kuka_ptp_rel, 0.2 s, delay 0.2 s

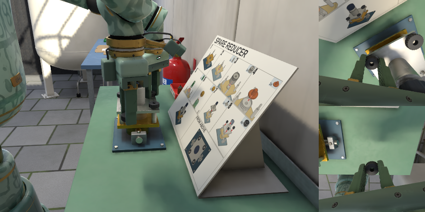R joints 110 37 -128 110 -106 70 -145, 422 -192 1012, 0 0 -100, 24 -97 0, 25. L joints 77 15 -89 78 106 -100 51, 492 53 971, 0 0 -100, -68 -73 0, 26. Torso joints 428. Base. Camera 421 -661 1225, 12 92 -38, 99 -13 2

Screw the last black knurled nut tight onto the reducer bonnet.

R: PTP_REL {A1 -0.05, A2 0.01, A3 0.00, A4 -0.12, A5 0.06, A6 -0.02, A7 -0.13}
R: GRIP(0.0)
L: PTP_REL {A1 -1.38, A2 -0.35, A3 2.09, A4 -0.30, A5 -0.98, A6 -1.97, A7 -25.41}
L: GRIP(0.0)
